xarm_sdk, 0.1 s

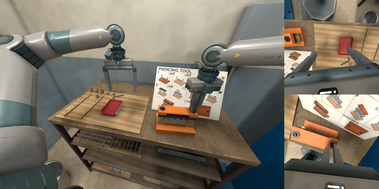R 562 -74 137, 0 0 -100, 42 -91 0, 12. L 523 308 194, 0 0 -100, -34 94 0, 128. Base. Head 22 33. Camera 133 36 463, 78 30 -55, 37 -93 0
right.set_servo_cartesian([562.0, -74.1, 137.0, 179.8, -0.2, 24.7])
right.set_gripper_position(80)
left.set_servo_cartesian([523.0, 307.5, 193.7, 180.0, 0.2, -160.1])
left.set_gripper_position(850)
base.move(0.0, 0.0, 0.0)
head.move(21.5, 33.4)

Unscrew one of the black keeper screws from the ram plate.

right.set_servo_cartesian([562.3, -74.1, 119.5, 179.8, 0.1, 38.5])
right.set_gripper_position(0)
left.set_servo_cartesian([524.7, 307.5, 193.4, 180.0, 0.1, -160.1])
base.move(0.1, 0.3, 0.0)
head.move(21.3, 33.5)
